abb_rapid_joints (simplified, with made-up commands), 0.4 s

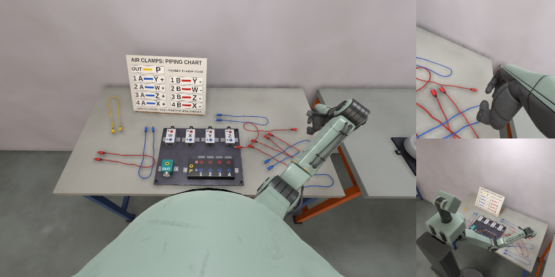R joints 47 37 80 18 -85 -21, 610 -449 161, 1 7 -100, 93 -35 -1, 11, tips 23 35 129, 24 77 130, 8 53 90, -13 48 80. Torso joints 713. Base. Head 0 56. Camera 101 0 822, 56 0 -83, 0 -100 0
MoveAbsJ [47.2,37.2,80.1,18.1,-85.3,-21.4], v10, fine, tool0;
g_MoveTo 10.8;
Set_thumb [22.6,35.0,128.6];
Set_index [23.7,77.2,130.4];
Set_middle [8.0,52.5,89.6];
Set_ring [-13.2,47.9,79.8];
Set_torso [713.4];
Set_base [0.0,0.0,0.0];
Set_head [0.1,56.0];

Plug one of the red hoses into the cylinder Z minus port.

MoveAbsJ [48.2,43.0,69.0,20.7,-81.1,-32.0], v150, fine, tool0;
g_MoveTo 10.7;
Set_thumb [22.7,35.0,128.8];
Set_index [23.7,77.8,130.7];
Set_middle [8.1,52.6,89.9];
Set_ring [-13.2,47.8,79.8];
Set_base [-0.1,0.0,0.0];
